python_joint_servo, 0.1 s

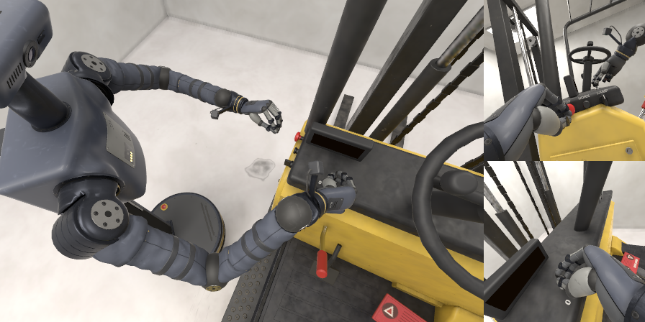R joints 31 26 1 109 32 -79 65, 637 -270 1189, 46 64 -62, 81 -59 0, 0, tips 16 39 124, 26 54 125, 7 53 124, -10 43 56, -22 42 51. L joints 38 34 -55 105 -164 5 -129, 567 -29 1133, 39 -77 -50, -52 26 -81, 0, tips 15 -41 123, 21 -51 126, 4 -50 124, -12 -51 122, -27 -53 109. Torso joints 820. Camera 336 -422 1766, 12 45 -89, 94 -34 -4
right.servo_j([0.548, 0.449, 0.020, 1.906, 0.565, -1.370, 1.141])
right.gripper.move(0.000)
right.move_thumb(0.016, 0.039, 0.124)
right.move_index(0.026, 0.054, 0.125)
right.move_middle(0.007, 0.053, 0.124)
right.move_ring(-0.010, 0.043, 0.056)
right.move_little(-0.022, 0.042, 0.051)
left.servo_j([0.662, 0.599, -0.955, 1.829, -2.862, 0.085, -2.248])
left.gripper.move(0.000)
left.move_thumb(0.015, -0.041, 0.123)
left.move_index(0.021, -0.051, 0.126)
left.move_middle(0.004, -0.050, 0.124)
left.move_ring(-0.012, -0.051, 0.122)
left.move_little(-0.027, -0.053, 0.109)
torso.move(0.820)

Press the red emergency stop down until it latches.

right.servo_j([0.547, 0.451, 0.020, 1.905, 0.573, -1.363, 1.129])
right.move_thumb(0.021, 0.075, 0.103)
right.move_index(0.019, 0.033, 0.115)
right.move_middle(0.005, 0.035, 0.113)
right.move_little(-0.021, 0.041, 0.051)
left.servo_j([0.661, 0.601, -0.955, 1.831, -2.862, 0.084, -2.247])
left.move_thumb(0.016, -0.044, 0.122)
left.move_index(0.021, -0.049, 0.125)
left.move_middle(0.004, -0.049, 0.125)
left.move_ring(-0.012, -0.052, 0.122)
